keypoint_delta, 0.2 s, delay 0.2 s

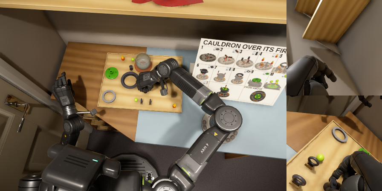R -27 895 391, 1 100 0, -100 1 1, 2, tips 15 33 124, 17 58 126, 7 44 66, -10 40 59, -21 39 53. L -388 774 406, -25 24 94, 9 97 -23, 22, tips 15 -21 124, 15 -72 125, 7 -43 74, -10 -40 66, -22 -39 60. Base. Camera 927, -4 93 37, 100 4 0

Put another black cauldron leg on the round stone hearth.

R540477485496501499505501500t502515495i502485494m500500497r500501498l500501498 L500500500499505499499496501t500499500i500500500m500500500r500500499l501500499 B500500500
